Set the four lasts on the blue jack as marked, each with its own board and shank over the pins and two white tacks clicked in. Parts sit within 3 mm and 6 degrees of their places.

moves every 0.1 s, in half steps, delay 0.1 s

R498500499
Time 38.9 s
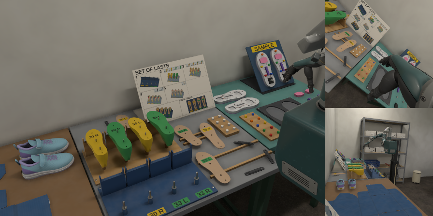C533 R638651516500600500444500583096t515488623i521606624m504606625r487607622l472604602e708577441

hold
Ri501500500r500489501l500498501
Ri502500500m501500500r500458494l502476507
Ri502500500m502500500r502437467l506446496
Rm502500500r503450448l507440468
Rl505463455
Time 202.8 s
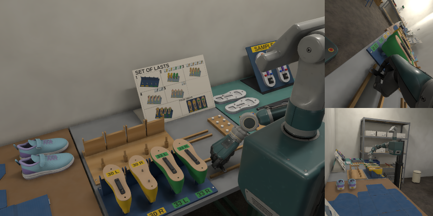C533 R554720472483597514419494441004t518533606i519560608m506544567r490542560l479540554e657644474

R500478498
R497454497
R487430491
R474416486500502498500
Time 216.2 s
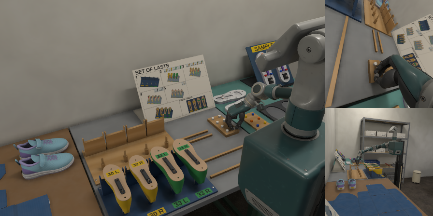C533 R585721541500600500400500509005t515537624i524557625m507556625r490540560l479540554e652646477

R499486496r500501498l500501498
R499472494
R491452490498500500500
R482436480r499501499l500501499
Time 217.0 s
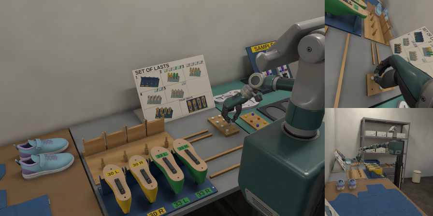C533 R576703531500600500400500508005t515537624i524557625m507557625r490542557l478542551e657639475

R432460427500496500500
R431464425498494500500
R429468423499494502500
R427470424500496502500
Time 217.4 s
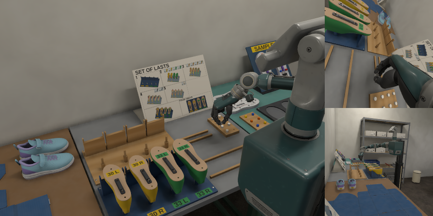C533 R561695515500600499400500504005t515537624i524557625m507557625r490542556l478542551e656636476

R428474421500496500500
R428476421498494500500
R428478421498494500500e458498523
R426478422500494500500
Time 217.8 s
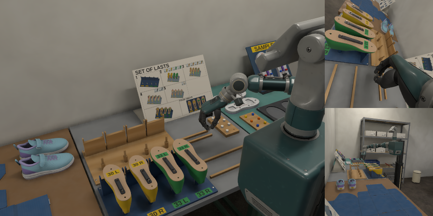C533 R546689499500600499400500500005t515537624i524557625m507557625r490542556l478542551e650637480

R426480422500496502500
R426482422500496502500
R428484421500494500500
R428486421500494500500
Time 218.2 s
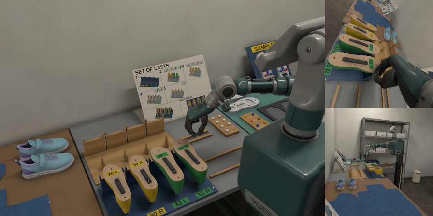C533 R529685482499600500400499497005t515537624i524557625m507557625r490542556l478542551e638638485

R426488422500496502500e422502518
R426488420500496502500
R426488420498494500500
R428492420498494500500
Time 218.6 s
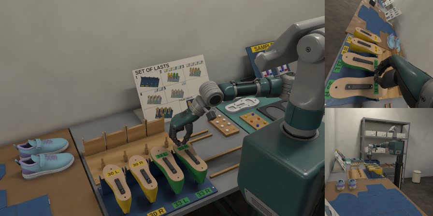C533 R513683465499600499400499493005t515537624i524557625m507557625r490542556l478542551e620638490

R426492422500496502500
R426494422500496502500
R428496420500494500500e404500488
R428498420500494500500e404500481
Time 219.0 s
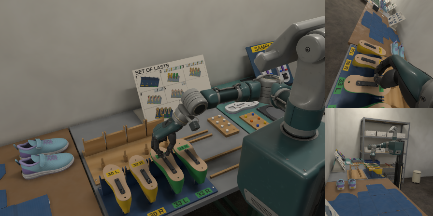C533 R497681449498600498401498489005t515537624i524557625m507557625r490542556l478542551e599640489

R426500422500496502500e404504473
R426504422500496502500e407502468
R428506421500494502500e407504460
R428512421
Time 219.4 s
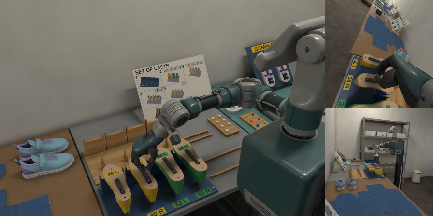C533 R481682432498600498401498485005t515537624i524557625m507557625r490542556l478542551e577640484

R433522426500496500500
R442528434500496500500
R460532457500498502500
R482532478
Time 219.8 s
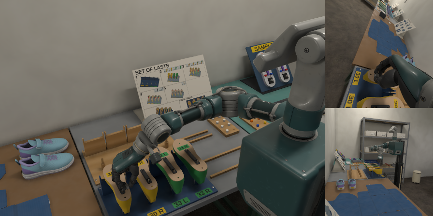C533 R467687417499600498402499482005t515537624i524557625m507557625r490542556l478542551e560643473

R496518493
hold
R501500498
hold
hold
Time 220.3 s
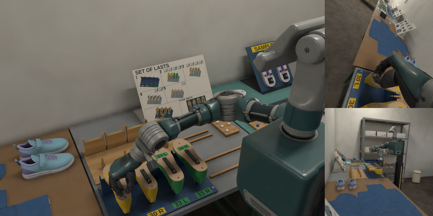C533 R466690415498600498402498482005t515537624i524557625m507556625r490542556l478542551e558646471

hold
R502500500
hold
hold
R501500498
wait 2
R502502500500498500500
R502504501
R500504502
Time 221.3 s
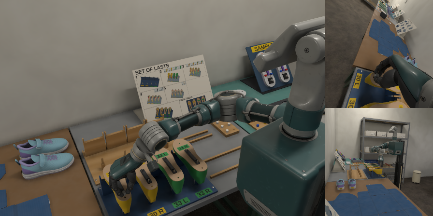C533 R466690416498600498402498482005t515537624i524557625m507556625r490542556l478542551e558646471

R500504500
R501506498
R501506498
R501506498
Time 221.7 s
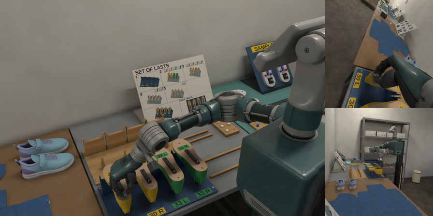C533 R466692416498600498402498481005t515537624i524557625m507556625r490542556l478542551e558647471

R500508498
R500510498
R501510498
R501508498
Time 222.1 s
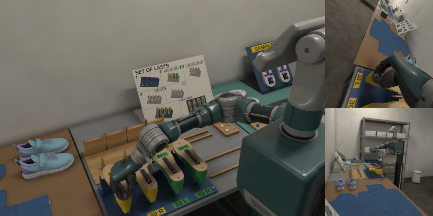C533 R466693416498600498402498481005t515537624i524557625m507556625r490542556l478542551e558648471

hold
hold
Rt501505499i500496499m500497499
Rt500499500i500499500m500499500
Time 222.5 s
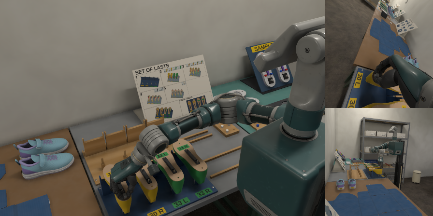C533 R466694416498600498402498481005t515537624i524557625m507556625r490542556l478542551e558648471

Ri500501500m500501500
Rt500499500i499502500m500502500
Rt500499500i500503500m500503500
Rt500498500i500503500m500503500
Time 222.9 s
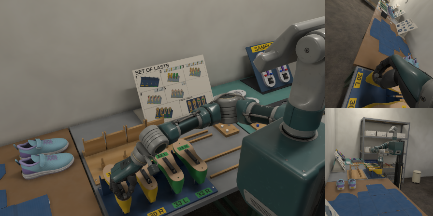C533 R466694416498600498402498481008t515535625i524558626m507557625r490542556l478542551e558648471

Rt500497500i500503500m500504500
Rt500496500m500502500
Rt500496500i500501500
Rt500496500
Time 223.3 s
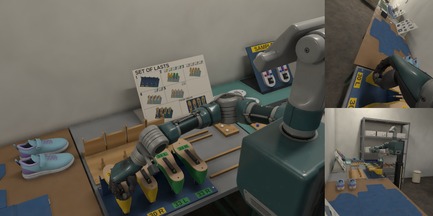C533 R466694416498600498402498481013t515534624i524562626m507562625r490542556l478542551e558648471

R498490499502498500500
R491472498503498497500
R491468496503500497500t500504500i500494500m500495500r500498510l501498509e484472496
R495484497e491482498
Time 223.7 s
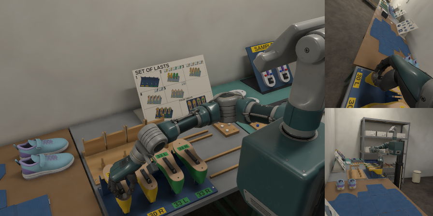C533 R465692416499600499402499480017t515530624i524562626m507562625r490542556l478542551e557646470

Ri500494500m500495500
Rt500504501i500494500m500495500
Ri500494500m500495500
Rt500504500m500495500
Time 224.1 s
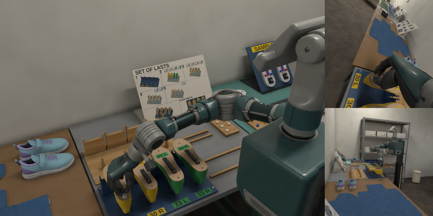C533 R464690416500600500402500481006t515535624i524555626m507555626r490540566l479539560e556644470

Rt500507499
Rt500504499i499498499m500499499
Rt500507498i499496498m499497498r500500498l500500498
R501502498t501510496i499494497m499495497r500500497l500500497
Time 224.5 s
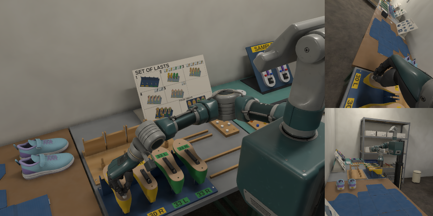C533 R464690416500600500402500481000t515540624i524551626m507551625r490540566l479539560e556644470

R501504498t500504499i500498499m500498499r500500497
R500506498r500500497l500500497
R500510500r500500497
R502514500r500501498l500501498
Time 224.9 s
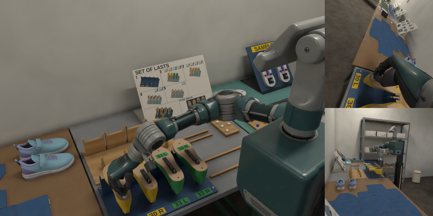C533 R464691416500600500402500481000t515541624i524550625m506550625r490540563l479540557e556645470

R502516501
R503522503t501507498i499496499m499496499
R503524503t501510496i498495498m499495498r500501498l500500498
Ri498494498r500501497l500501498
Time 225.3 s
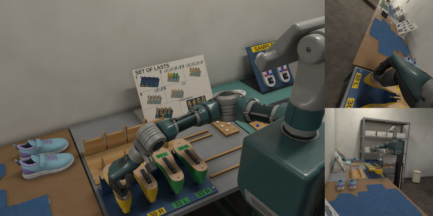C533 R465692416499600500402499480000t516542624i524550625m506550625r490541561l478541555e557646470

Rl500501498
Rr500501498l500501498
Rr500501498
R500506500
R502478500
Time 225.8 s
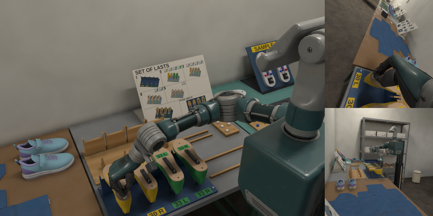C533 R465692416499600499402499480000t516543623i524550625m506550625r490543557l478542552e557646470

R510452506t500506498i498496498m500497498
R526436520500502502500t500499500i500503500m500504500r499500503l501498502
R543446538500504500500t500490501i501512501m500512501r500497505l501498506
R559464559500504500500t500487501i501512500m500513501r500498505l501498507e561476546
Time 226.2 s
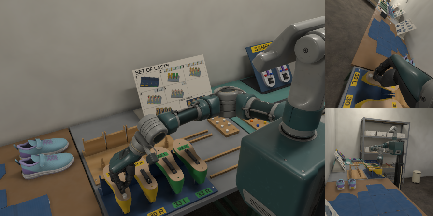C533 R467684419500600500402500481000t515542623i524551625m506550624r490543557l478541552e559642473

R568480571500504500500i500510500
R573490574500506500500r500500502l500499502
R572498572500506498500i499502500r500500502l500500502
R570506573501504498500m500501500r500500502l500500501
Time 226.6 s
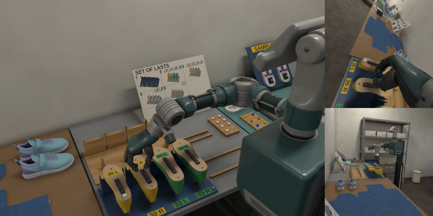C533 R481679434499600500401499485018t515530624i524563625m506563625r490541562l479539558e575639483

R570510573501504498500r500500502
R570512573500506498500r500500502e594496521
R568514573500506500500
R568514573500506500500
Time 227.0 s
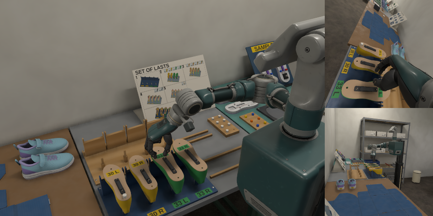C533 R497680451500600500401500489020t515529624i524564625m506564626r490540565l479539560e596639489

R570518571500506498500
R568518571
R568520571500504500500
R568520573500506500500
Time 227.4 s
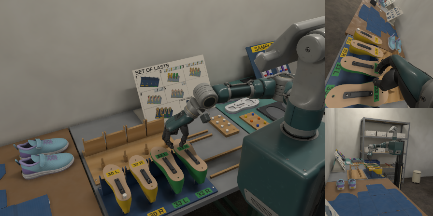C533 R512684467500600500400500493020t515529624i524564625m506564626r490540566l479539560e617640490

R570522573501506498500e575494485
R568524571501506498500e572490483
R568524571500506500500
R568524571500504500500
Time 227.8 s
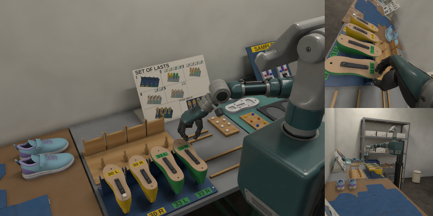C533 R528689484500600500400500497020t515529624i524564625m506564626r490540566l479539560e634639486

R568526571502504500500
R567528569502506500500
R567528569500506500500
R568526571500506498500
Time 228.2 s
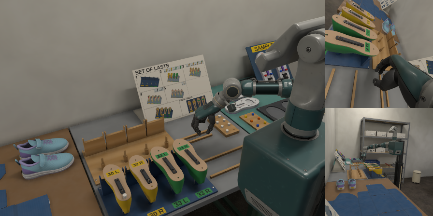C533 R543695500500600501400500501020t515529624i524564625m506564626r490540566l479539560e646639481

R568528571
R566530570500504500500e520498489
R565532568500506500500
R567534569502506500500
